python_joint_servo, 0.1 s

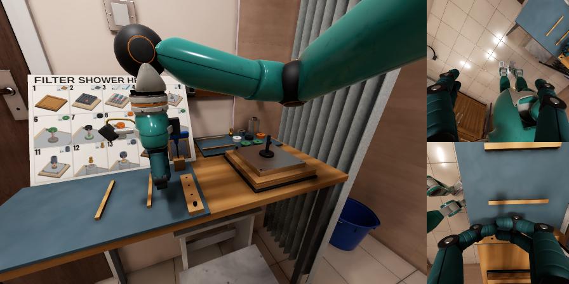R joints 55 56 -42 115 70 -101 92, 414 -213 54, 0 0 -100, 85 -52 0, 0, tips 0 -10 129, 12 6 131, -12 3 130. L joints 123 76 -67 115 -54 104 -17, 342 184 389, 0 0 -100, 0 -100 0, 126, tips 0 75 145, 12 -74 147, -12 -74 147. Torso joints 465. Base. Head -52 22. Camera 165 -72 250, 58 -73 -37, -78 -62 0
right.servo_j([0.962, 0.974, -0.731, 2.012, 1.222, -1.759, 1.613])
right.gripper.move(0.000)
right.move_thumb(0.000, -0.010, 0.129)
right.move_index(0.012, 0.006, 0.131)
right.move_middle(-0.012, 0.003, 0.130)
left.servo_j([2.151, 1.321, -1.176, 2.004, -0.937, 1.820, -0.297])
left.gripper.move(0.126)
left.move_thumb(0.000, 0.075, 0.145)
left.move_index(0.012, -0.074, 0.147)
left.move_middle(-0.012, -0.074, 0.147)
torso.move(0.465)
base.move(0.000, 0.000, 0.000)
head.move(-0.900, 0.383)

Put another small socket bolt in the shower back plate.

right.servo_j([0.853, 1.121, -0.657, 2.122, 1.280, -1.715, 1.542])
right.move_thumb(0.000, -0.008, 0.128)
right.move_index(0.012, 0.003, 0.129)
